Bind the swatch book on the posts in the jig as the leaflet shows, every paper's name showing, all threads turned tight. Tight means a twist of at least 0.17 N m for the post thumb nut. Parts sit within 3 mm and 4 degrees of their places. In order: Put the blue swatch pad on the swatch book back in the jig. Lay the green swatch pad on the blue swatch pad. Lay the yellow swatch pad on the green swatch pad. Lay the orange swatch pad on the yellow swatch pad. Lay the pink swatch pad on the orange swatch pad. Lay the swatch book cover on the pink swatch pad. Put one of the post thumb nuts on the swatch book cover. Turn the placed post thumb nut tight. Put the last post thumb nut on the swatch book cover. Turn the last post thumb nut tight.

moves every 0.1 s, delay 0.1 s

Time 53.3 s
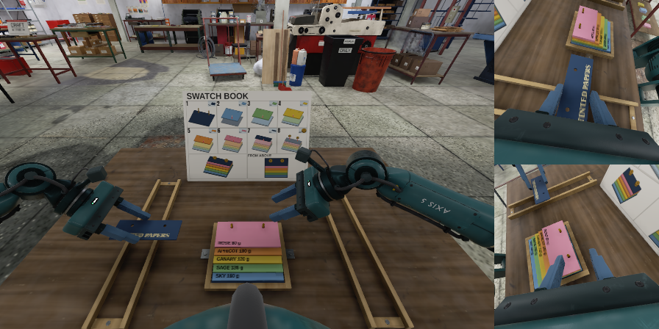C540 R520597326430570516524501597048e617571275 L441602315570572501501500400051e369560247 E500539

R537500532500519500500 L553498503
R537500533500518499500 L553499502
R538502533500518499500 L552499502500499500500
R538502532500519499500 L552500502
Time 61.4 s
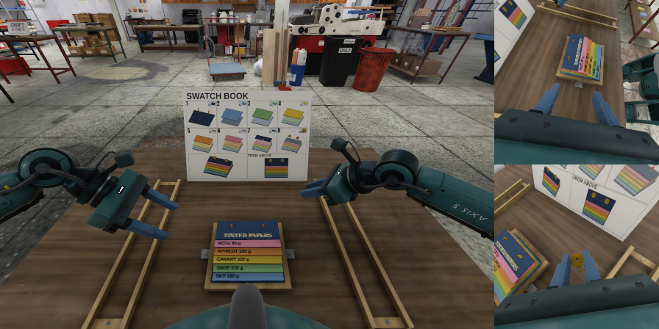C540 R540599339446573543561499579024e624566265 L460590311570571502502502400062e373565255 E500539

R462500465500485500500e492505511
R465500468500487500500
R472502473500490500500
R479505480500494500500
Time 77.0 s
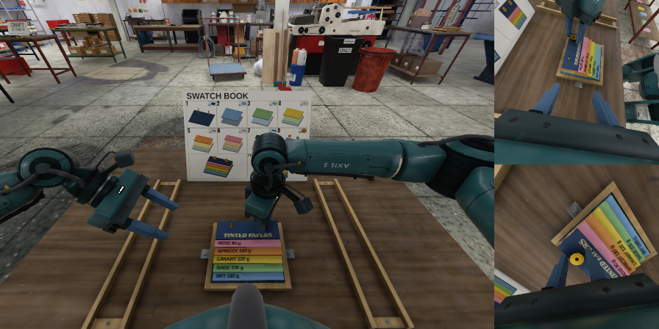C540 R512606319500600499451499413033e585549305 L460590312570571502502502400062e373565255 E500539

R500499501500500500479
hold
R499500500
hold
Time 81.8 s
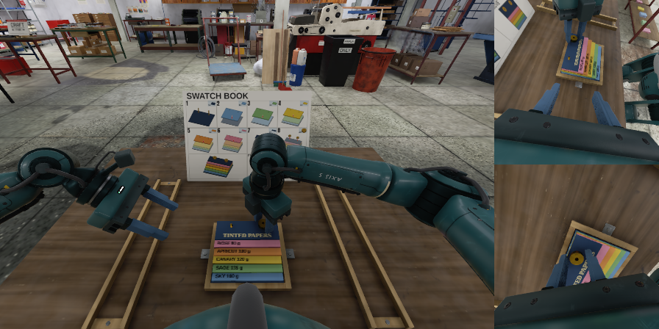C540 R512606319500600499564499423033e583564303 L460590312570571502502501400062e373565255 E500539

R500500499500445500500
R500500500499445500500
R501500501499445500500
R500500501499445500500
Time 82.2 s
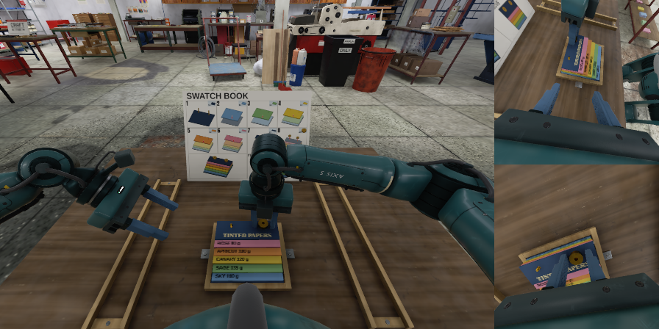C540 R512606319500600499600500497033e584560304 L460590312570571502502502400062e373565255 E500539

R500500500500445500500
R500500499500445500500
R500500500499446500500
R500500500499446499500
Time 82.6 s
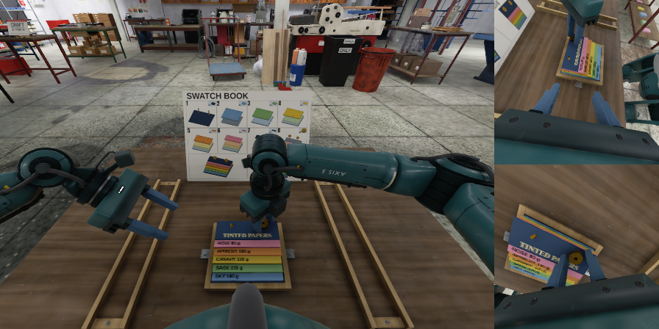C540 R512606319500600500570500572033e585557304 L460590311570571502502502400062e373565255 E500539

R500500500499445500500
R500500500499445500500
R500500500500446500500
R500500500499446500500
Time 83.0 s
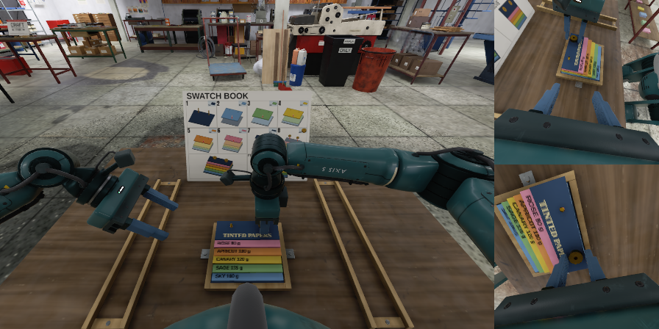C540 R512606319500600500494501600033e585555305 L460590312570571502502502400062e373565255 E500539

R500500500499445500500
R500500500499445500500
R500500500499445500500
R500500500499446500500
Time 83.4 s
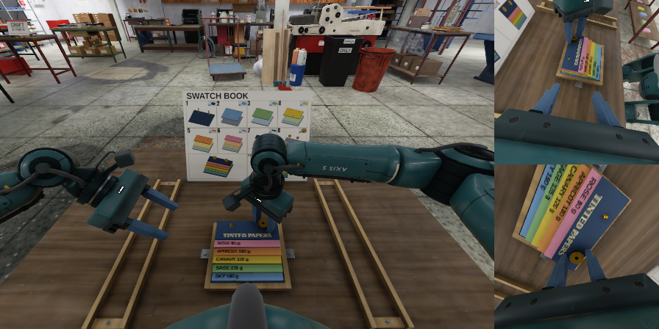C540 R512606319500600499422501562033e585552305 L460590311570571502502502400062e373565255 E500539

R501500500500446500500
R500500500500445500500
R500499500499445499500
R500500500499445499500
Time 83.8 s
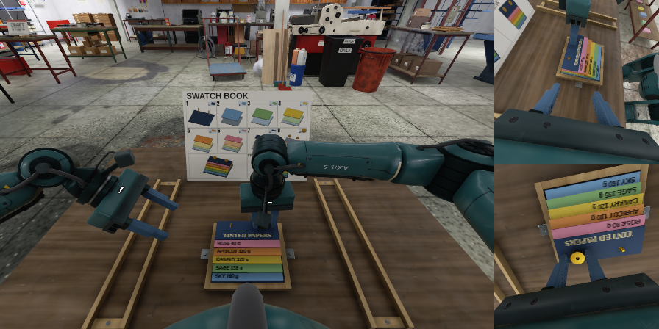C540 R512606319500600500401500484033e585550305 L460590311570571502502502400062e373565255 E500539

R500500500499445500500
R500500500499445500500
R500500501500458500500
R500500501500480500500
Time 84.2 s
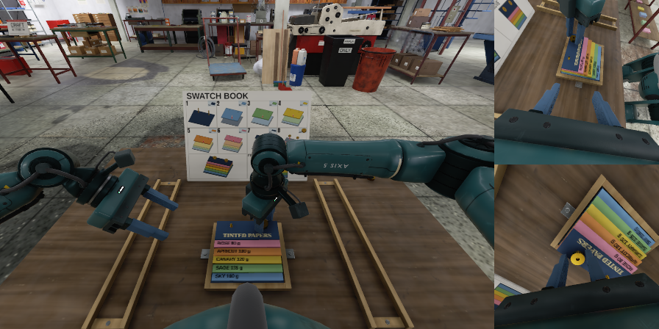C540 R512606319500600499443500418033e585549305 L460590311570571502502502400062e373565255 E500539

hold
hold
R500500500500500500479
hold
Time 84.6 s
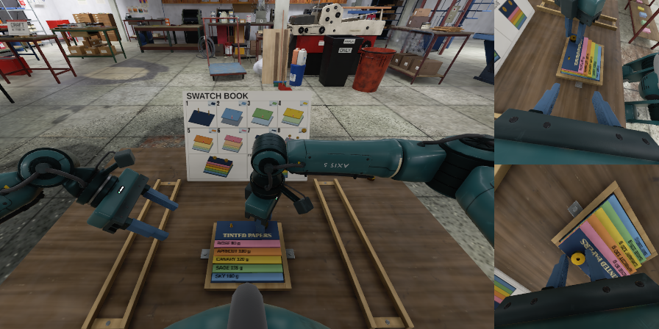C540 R512606319500600499452500413031e585548305 L460590311570571502502502400062e373565255 E500539

hold
hold
R500500500500513500500
R500500500501535500500
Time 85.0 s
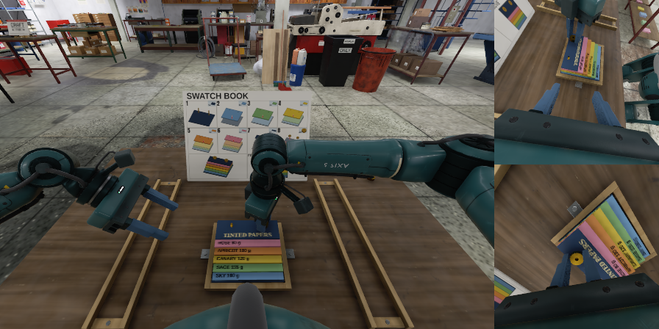C540 R512606319500600499450499414023e585548305 L460590312570571502502502400062e373565255 E500539

R500500500501550500500
R500500501501554500500
R501500501501554500500
R501500501501555500500
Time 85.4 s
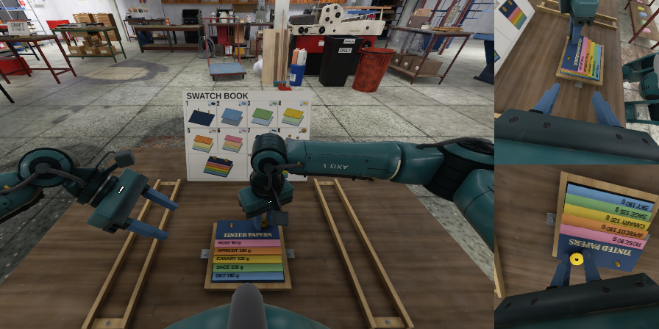C540 R512606319500600499405500470023e585550305 L460590311570571502502502400062e373565255 E500539

R501500501501555500500
R501500501501555499500
R501500501502555499500
R501500501502555499500
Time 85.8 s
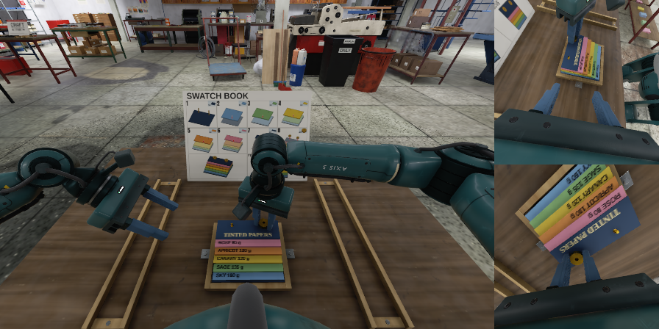C540 R512606319500600499413500550023e585552305 L460590312570571502502502400062e373565255 E500539

R501500500501555500500
R500500500501555500500
R501500500501555500500
R501500500501555500500
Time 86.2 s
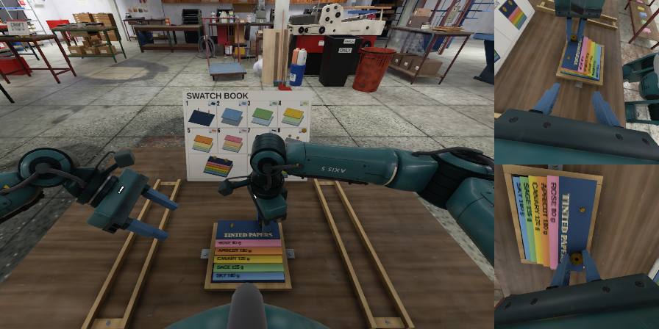C540 R512606319500600499479501598023e585554305 L460590311570571502502501400062e373565255 E500539

R501500500502554500500
R501500499502554500500e500503499
R500500499501555500500
R500500499501555499500
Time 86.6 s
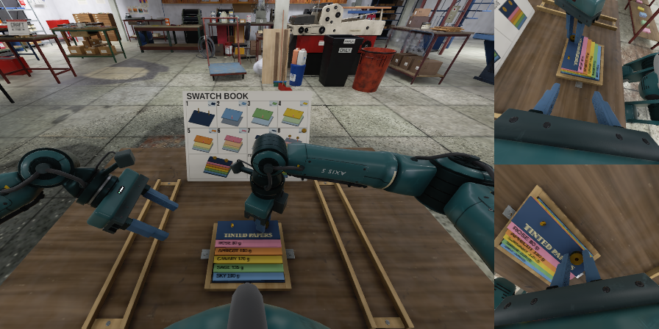C540 R512607319500600499558501581023e585557304 L460590311570571502502501400062e373565255 E500539

R500500499501554499500
R500500499501555500500
R500500499501555500500
R500500499501555500500
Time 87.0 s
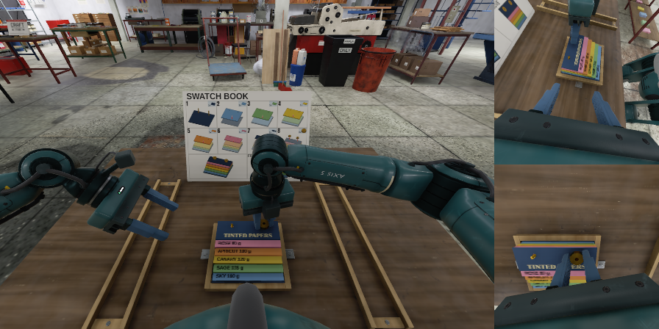C540 R512607319500600499599500511023e585560304 L460590311570571502502501400062e373565255 E500539

R499500500501555500500
R499500500501555500500e498504500
R499500500501554500500
R499500500501555500500
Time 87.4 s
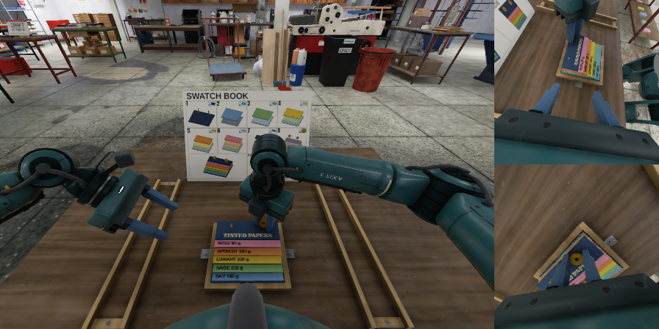C540 R512607319500600499575499434023e584562303 L460590312570571502502502400062e373565255 E500539

R499500500501542500500
R500500500501520500500
hold
hold
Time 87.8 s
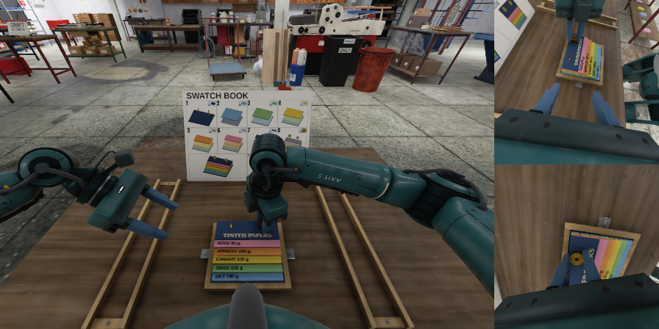C540 R512606319501600499535499406023e583565303 L460590312570571502502502400062e373565255 E500539

R500500500500500500510
hold
hold
hold
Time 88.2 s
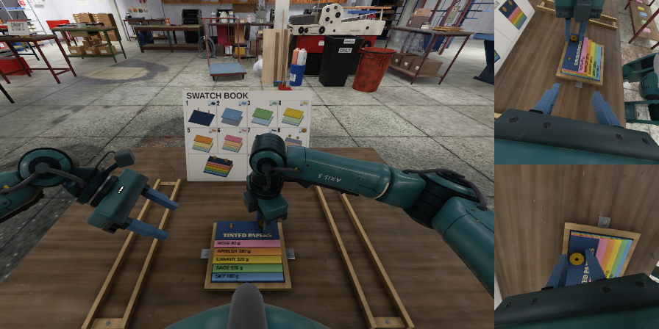C540 R512606319501600499535499406033e583565303 L460590312570571502502502400062e373565255 E500539

R500500500500496500500
R500500500500477500500
R500500501500457500500
R500500501499447500500
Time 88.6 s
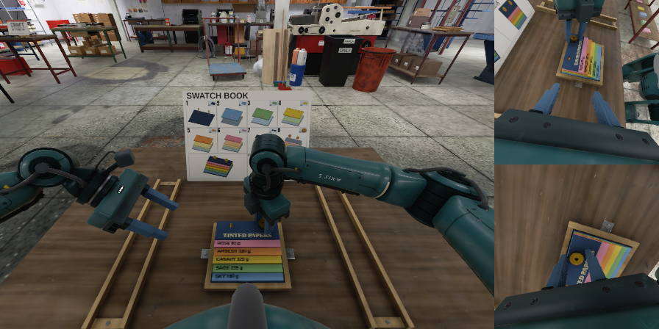C540 R512606319501600499557499418033e583564303 L460590311570571502502501400062e373565255 E500539

R501500500499445500500
R500500500499445500500
R500500500500445500500
R500500500499446500500
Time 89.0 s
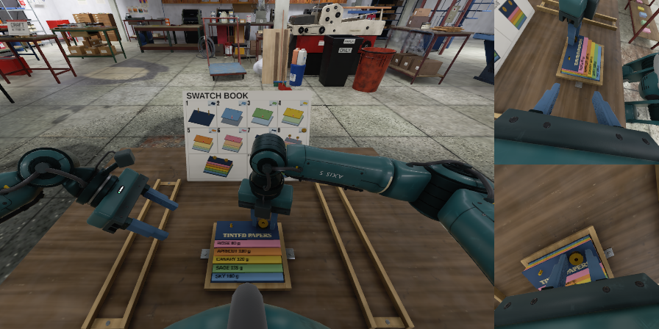C540 R512606319501600499599499486033e584560304 L460590311570571502502502400062e373565255 E500539

R501500500499446500500
R500500500499445500500
R500500500499445500500
R500499500499445500500
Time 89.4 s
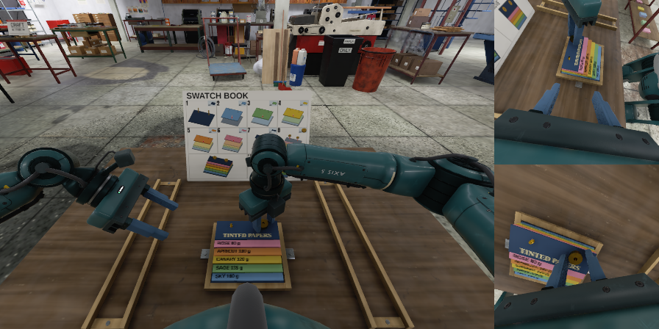C540 R512607319500600499577500564033e585557304 L460590311570571502502502400062e373565255 E500539

R500499500499445500500
R500500500500445500500
R500500500500445500500
R500500500499445500500
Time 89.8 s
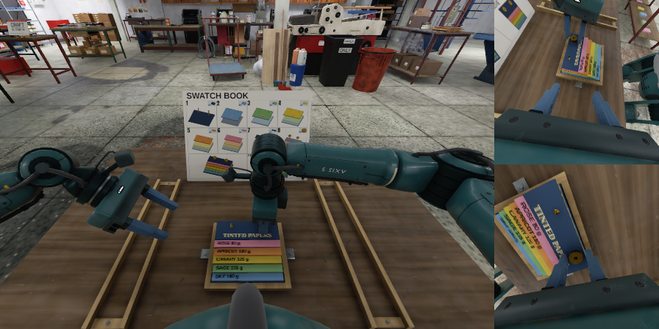C540 R512606319500600500504500600033e585555305 L460590311570571502502502400062e373565255 E500539

R500500500499446500500
R500500500499446500500
R500500500499445500500
R500500500499445500500
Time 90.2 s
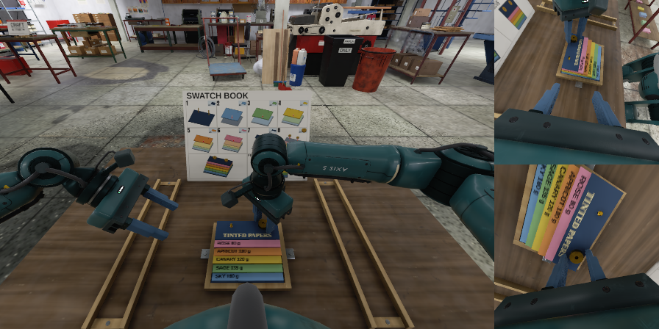C540 R512606319500600499429500571033e585553305 L460590311570571502502502400062e373565255 E500539

R500500500499445499500
R500500500500445499500
R500500500499445500500
R501500500499445500500
